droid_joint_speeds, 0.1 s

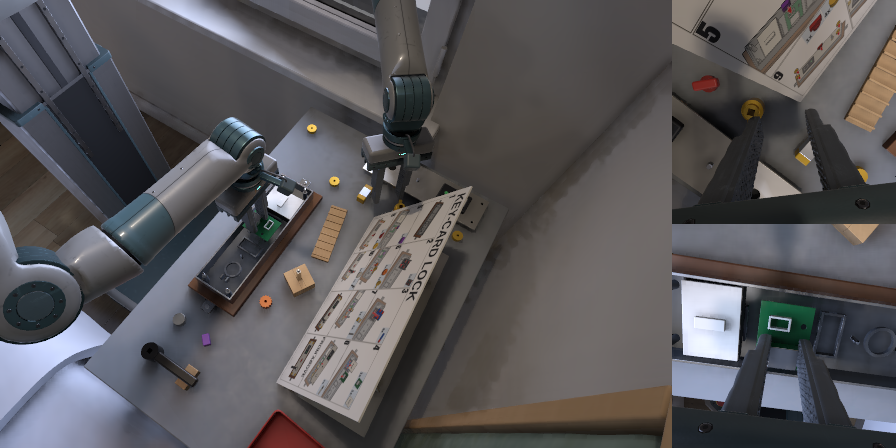R joints 37 14 -86 101 -143 89 -96, 379 19 60, 0 0 -100, 0 -100 0, 27. L joints 48 37 -78 87 56 -68 9, 589 218 87, 8 -9 -99, -69 -73 1, 44. Torso joints 887. Base. Camera 705 -259 852, -20 41 -89, 85 52 5

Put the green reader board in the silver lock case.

[-0.01, 0.00, -0.01, 0.00, -0.01, 0.00, 0.01, 0.86, 0.07, -0.14, -0.10, -0.59, 0.36, 0.22, -1.32, 0.66, 0.000, 0.000, 0.000, 0.00]
